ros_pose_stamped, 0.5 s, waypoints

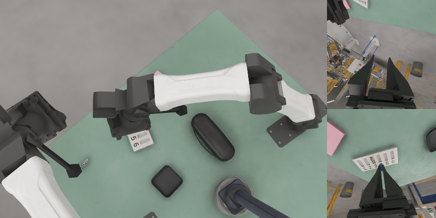R 301 102 54, 4 26 -97, -96 27 3, 7. L 396 270 176, 55 -35 -76, 15 93 -33, 37. Camera 100 170 929, 22 -16 -96, -57 -82 1
right_pose: {position: {x: 0.3007, y: 0.1021, z: 0.0544}, orientation: {x: -0.596, y: 0.792, z: 0.092, w: 0.094}}
right_gripper: {position: 0.0071}
left_pose: {position: {x: 0.3963, y: 0.2696, z: 0.1758}, orientation: {x: 0.021, y: 0.937, z: -0.182, w: 0.297}}
left_gripper: {position: 0.0372}

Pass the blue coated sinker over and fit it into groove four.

right_pose: {position: {x: 0.3006, y: 0.1047, z: 0.0414}, orientation: {x: -0.614, y: 0.779, z: 0.076, w: 0.101}}
right_gripper: {position: 0.0048}
left_gripper: {position: 0.0371}
